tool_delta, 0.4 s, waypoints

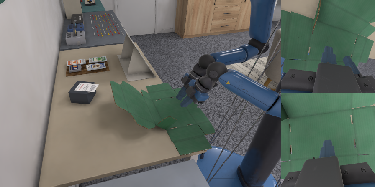R 195 627 831, -53 83 -17, -30 0 95, 0. L 194 577 711, -42 88 20, -28 -34 90, 0. Base. Camera 1492, -1 58 81, 100 1 0

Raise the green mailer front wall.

R499501500500500500501 L499500500500500500501 B454437552
